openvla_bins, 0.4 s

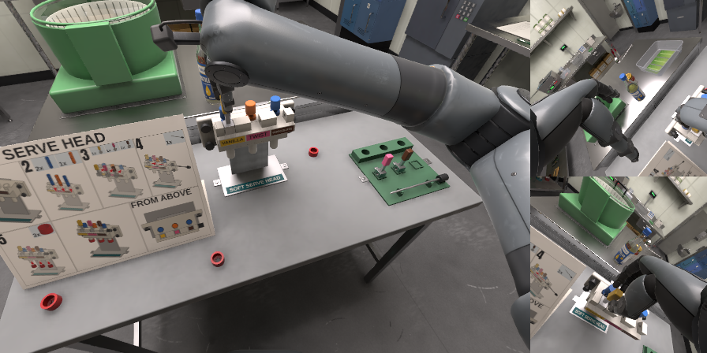R -74 -145 454, -1 62 78, -32 -74 59, 26, tips 17 26 124, 25 68 125, 6 68 125, -13 40 66. L -194 -296 345, 0 65 76, 0 76 -65, 96, tips 17 13 122, 29 -106 123, 6 -107 125, -18 -107 121. Base. Head 0 50. Camera 554, 0 -65 -76

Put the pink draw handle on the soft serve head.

138 112 113 128 128 128 69 128 128 128 128 128 128 128 128 128 128 128 128 128 128 128 128 128 128 255 128 128 128 128 128 128 128 128 128 128 128 128 128 128 128 128 128
